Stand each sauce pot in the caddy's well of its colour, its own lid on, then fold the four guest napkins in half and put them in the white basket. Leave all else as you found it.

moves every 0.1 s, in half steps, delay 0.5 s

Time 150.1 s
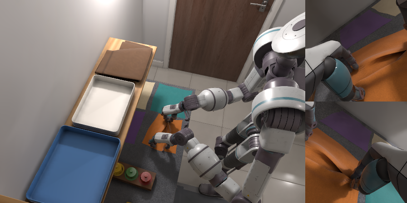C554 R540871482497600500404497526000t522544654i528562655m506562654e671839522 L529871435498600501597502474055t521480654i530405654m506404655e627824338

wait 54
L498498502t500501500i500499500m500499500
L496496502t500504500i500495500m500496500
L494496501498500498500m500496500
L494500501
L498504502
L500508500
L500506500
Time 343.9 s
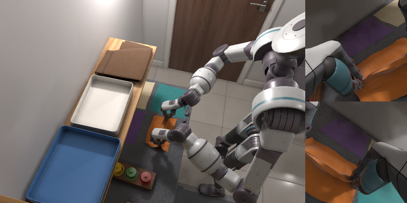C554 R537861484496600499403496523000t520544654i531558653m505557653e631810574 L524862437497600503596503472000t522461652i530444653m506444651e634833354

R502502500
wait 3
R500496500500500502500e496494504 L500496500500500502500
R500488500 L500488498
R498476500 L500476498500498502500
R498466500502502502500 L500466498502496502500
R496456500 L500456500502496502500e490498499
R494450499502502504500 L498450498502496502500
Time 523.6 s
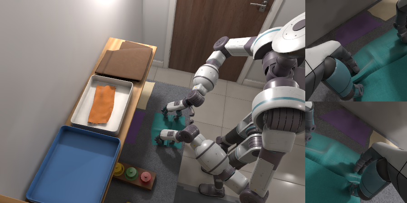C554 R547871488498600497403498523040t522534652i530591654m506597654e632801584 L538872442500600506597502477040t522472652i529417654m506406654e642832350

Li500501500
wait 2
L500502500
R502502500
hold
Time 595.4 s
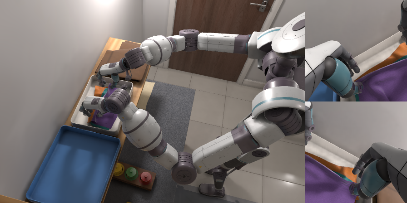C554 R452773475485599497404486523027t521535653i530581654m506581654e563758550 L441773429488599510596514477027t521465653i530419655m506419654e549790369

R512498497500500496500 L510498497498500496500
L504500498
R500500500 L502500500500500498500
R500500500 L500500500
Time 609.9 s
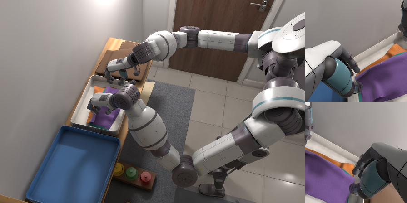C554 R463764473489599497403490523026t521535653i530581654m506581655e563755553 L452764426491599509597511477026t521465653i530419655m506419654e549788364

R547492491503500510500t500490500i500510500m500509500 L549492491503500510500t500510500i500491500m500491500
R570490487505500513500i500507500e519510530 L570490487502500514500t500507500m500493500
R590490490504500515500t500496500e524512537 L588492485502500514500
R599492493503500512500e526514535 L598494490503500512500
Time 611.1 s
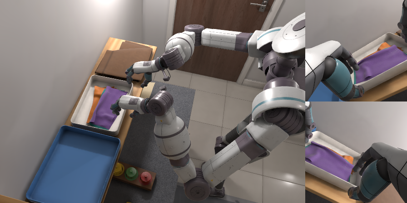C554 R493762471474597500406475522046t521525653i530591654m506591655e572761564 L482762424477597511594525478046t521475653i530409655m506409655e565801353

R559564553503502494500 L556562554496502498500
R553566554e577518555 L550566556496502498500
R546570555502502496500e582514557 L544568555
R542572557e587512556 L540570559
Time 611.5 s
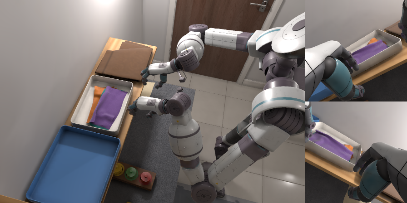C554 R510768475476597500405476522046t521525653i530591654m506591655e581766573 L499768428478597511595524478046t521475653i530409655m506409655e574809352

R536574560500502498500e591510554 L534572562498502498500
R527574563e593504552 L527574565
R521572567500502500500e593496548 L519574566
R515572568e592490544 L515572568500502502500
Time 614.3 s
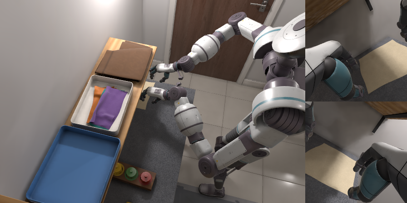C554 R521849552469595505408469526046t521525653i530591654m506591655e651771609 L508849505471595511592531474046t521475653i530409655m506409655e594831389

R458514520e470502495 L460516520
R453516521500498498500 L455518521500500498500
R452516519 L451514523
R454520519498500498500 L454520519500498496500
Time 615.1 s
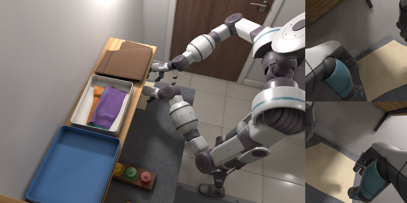C554 R511852556470595505408470525046t521525653i530591654m506591655e645772607 L498852510472595511592530474046t521475653i530409655m506409655e589829395

R454524513499500494500e454504483 L454526513499500494500
R454526513499500492500e452500483 L455526511499500492500
R459528510497500488500e448496482 L461528510498500486500
R465528508496502481500 L467528508496502481500
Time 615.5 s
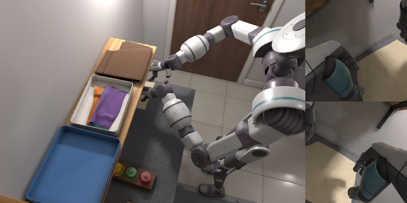C554 R501857560472596503407472525046t521525653i530591654m506591655e637775604 L488856514474596511593528475046t521475653i530409655m506409655e583826401

R475522507494500479500 L475524505494500479500
R483520504494500479500 L483520504494500479500
R492518503496500483500 L492518503496500483500
R496518500497500488500 L494520501497500488500
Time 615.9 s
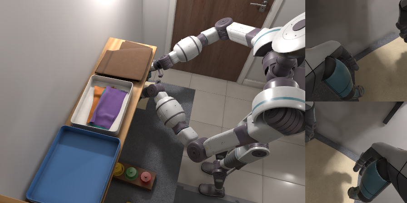C554 R491862563478597502406478525046t521525653i530591654m506591655e628776600 L479862516479597509594523475046t521475653i530409655m506409655e577822408

R498516502499500492500 L498518500
R500512500 L500512500
R502508500 L500508500498500500500
hold
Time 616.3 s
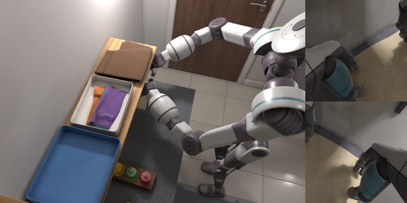C554 R486868564492600498404493526046t521525653i530591654m506591655e617774597 L474868518494600506596507474046t521475653i530409655m506409655e571816415

Rm499501500 L500502500500500500500
L500500500
hold
L498502500
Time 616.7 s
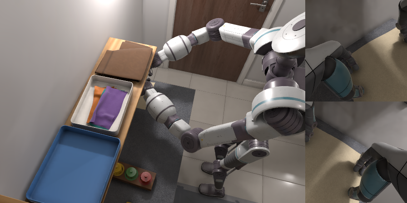C554 R486871564498600497403499526046t521525653i530591654m506591654e613774595 L473872518500600505597502474046t521475653i530409655m506409655e570815417

Rt501499500 L498504500t501501500
hold
hold
hold
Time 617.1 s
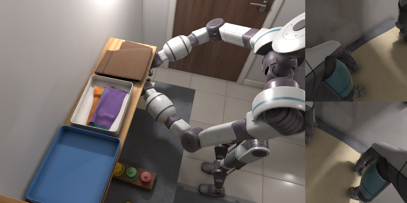C554 R486871564498600497403499526046t521525653i530591654m506591654e613774595 L473872518500600504597501474045t521475653i530409655m506409655e569814418

Rt501501500i500499500m500499500 Lt500499500i500502500m500502500
Rt501504500i500496500m500495500 Lt500496500i500505500m500505500
Li500505500
Ri500496500 Lt500496500i500505500m500505500
Rt500504500i500496500m500495500 Lt500495500i500505500m500505500
Rt500504500i500496500 Li500505500m500505500
Rt500504500i500496500m500495500 Lt500495500i500505500m500505500
Rt500505500i500496500m500495500 Lt500494500i500505500m500505500
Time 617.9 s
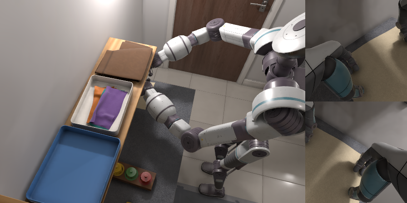C554 R486871564498600497403499526043t521526653i530589654m505589654e613774595 L473872517500600504597501474042t521474653i530412655m506412655e569814418

Rt500505500i500496500m500495500 Lt500494500i500505500m500505500
Rt500505500i500496500m500495500 Lt500493500i500506500m500505500
Rt500506500i500496500m500495500 Lt500493500i500506500m500505500
Rt500506500i500496500m500495500 Lt500492500i500506500m500505500
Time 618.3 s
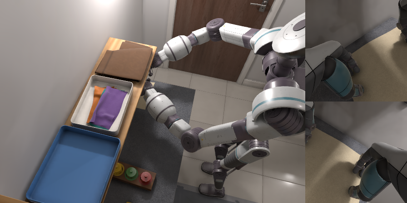C554 R486871564499600497403499526036t521528653i530584654m505584654e613774595 L473872517500600504597501474034t521472653i530418655m506418655e569814418

Rt500507500i500495500m500495500 Lt500498499i500506500m500505500
Rt500502499i500495500m500495500 Li500506500m500505500
Ri500495500m500495500 Li500506500m500506500
Ri500495500m500495500 Li500506500m500506500
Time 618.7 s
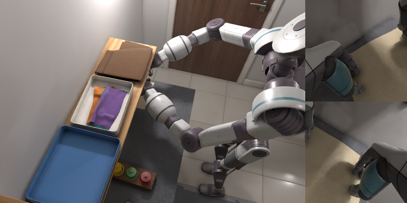C554 R486871564499600497403500526027t521531654i530579654m505578654e613774595 L473872517500600504597501474024t521468654i530425655m506424655e569814418

Ri500495500m500495500 Li500507499m500506500
Ri500495500m500495500 Lm500506500
Ri500495500m500495500 L502504500t500497500i500503499m500501500
Ri500494500m500495500 Lt501486497i499508497m501503498
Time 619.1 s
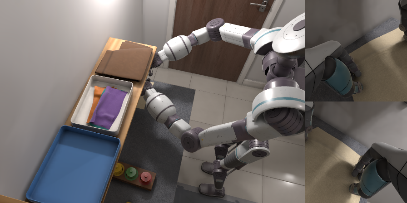C554 R486871564499600497403500526018t521534654i530573655m505572655e613774595 L473872517500600504597501474015t521466653i530432655m506430655e569814418

Ri500494500m500495500 Lt503475493i499515494m501506496
Rt501506499i500496498m501498499 Lt504470490i499517492m501510495
Rt502518496i499489495m501495497
Rt503529492i499485493m501492496 Lt504476491
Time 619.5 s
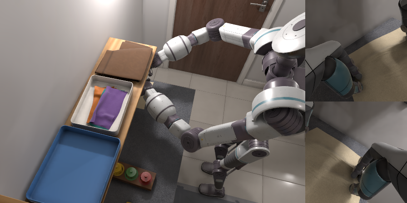C554 R486871564498600497403499526012t521534653i530568655m505567655e613774595 L473872518500600504597501474007t521466653i530439654m506437655e569814418

Rt503528490i499486493m501491496 Lt504476491m500505498
Rt503526490m500493497 Lt505475491m500505498
Rt504525491i498486493m500495498 Lm500505498
Rt504524491i499483492 Li499516492m500505498
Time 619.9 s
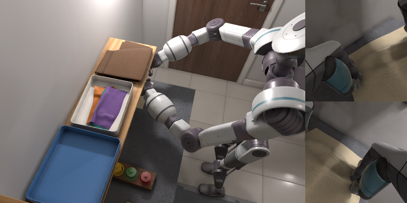C554 R486871564498600497403499526003t522538652i530559654m506562654e613774595 L473872518500600504597501474000t520455651i530444653m507442651e570815418

Rt504524491 Lt505475490
Rt504525491 Lm501504498
hold
R500502500t505525490
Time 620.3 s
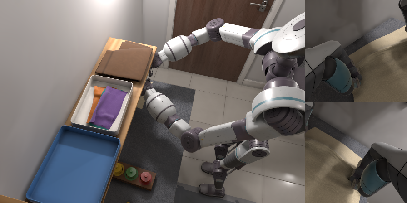C554 R486872564498600497403499526000t520547651i530558653m506556651e613774595 L473872518500600504597501474000t520454651i529443653m506444651e569815418

Rt505526490
R500504500
hold
R502504500
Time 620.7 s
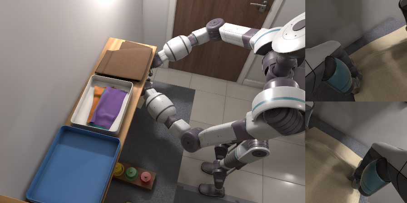C554 R486872564498600497403499526000t520547652i528558653m506555652e613774595 L473872518500600504597501474000t520453651i530443653m506445651e569814418

hold
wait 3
L500498500
R500500502500500502500 L500496500
R500496500 L500490500502500502500
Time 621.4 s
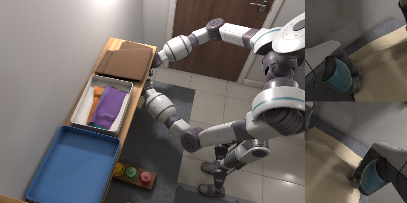C554 R486872564498600497403499526000t520547652i528558653m506556652e613774595 L473872518500600504597501474000t520453651i530442653m507445651e569815418

R502490500502500504500 L500484500502500504500
R502484500501500506500 L500480500501500506500
R502482498501500510500 L502480500503500508500e502504484
R500482498503500512500 L504484500503500510500
R504486500503500510500 L504486498503500510500
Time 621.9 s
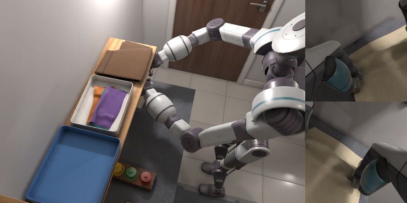C554 R486872564498600497403499526000t520547652i528558653m506556652e614774595 L473872518500600504597501474000t520453651i530442653m507445651e570815418

R504490500501500508500 L502490498503500508500
R500494500501500506500i500486492m501499498 L502494500503500506500
R500498498
Rt504522491i499488493m500499498
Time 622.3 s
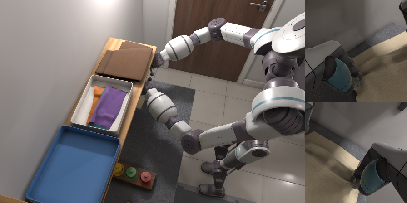C554 R486868564492600498404493526000t520547652i528558653m506556652e616774596 L473867518494600506596507474000t520453651i530442653m507445651e570815415

R500502500t502513494i496494496m499500499
Rt501504498i497498499m499502501
Rt501497500i500501500m500504502
Rt500494501i500502501m500504502
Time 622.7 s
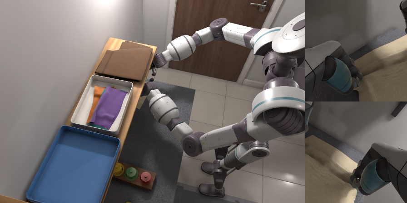C554 R486866564486599499404487526000t521549652i532559654m506557652e620775598 L474865518488599508596513474000t520452651i530442653m507445651e572817413

hold
Rt501496501 L502502500
Rt502509497i500493497m500497498
Rt501496501i500502500m500501500
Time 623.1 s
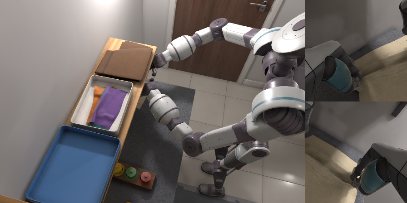C554 R486866564486599499404487526000t520550651i531562654m505560652e620775598 L473865518488599508596513474000t520452651i530442653m507445651e572817413

Rt500499502i500503501m500501501
hold
Rt500497501i500510501m500510501
Rt500494500i500515501m500513500
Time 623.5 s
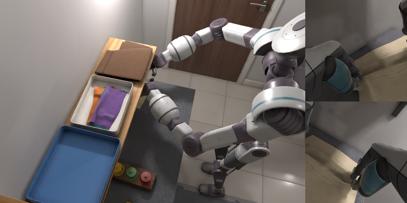C554 R486866564486599499404487526000t520545652i530564655m506564654e620775598 L474866518488599508596513474000t520452651i530442653m507445651e572817413

R502502498500500498500t500491500i500516501m500514500
R502502496498500496500t501492500i499508499m500510500
R502504496498500496500
R500504496498500496500
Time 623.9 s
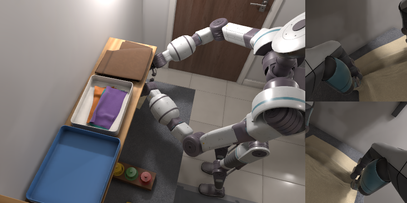C554 R486866564486599499404487526000t521545653i531566655m505564654e620775598 L474866518488599508596513474000t520452651i530442653m507445651e572817413

R500506498499500494500
R498506500499500494500
R498506500e488492499
R500508500500500496500
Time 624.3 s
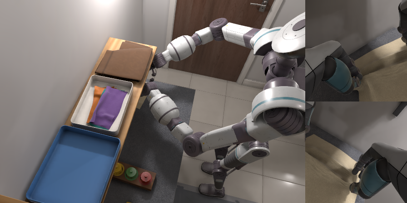C554 R487866563488599499404489526024t521536653i530581655m505580654e619775598 L474866518488599508596513474000t520452651i530442653m507445651e572817413

hold
R500504500498500498500
hold
hold
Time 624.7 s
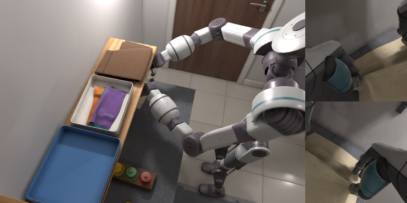C554 R487868563492600498404493526026t521535653i530581654m505582654e618774597 L474866518488599508596513474000t520452651i530442653m507445651e572817413

hold
hold
hold
R500498500
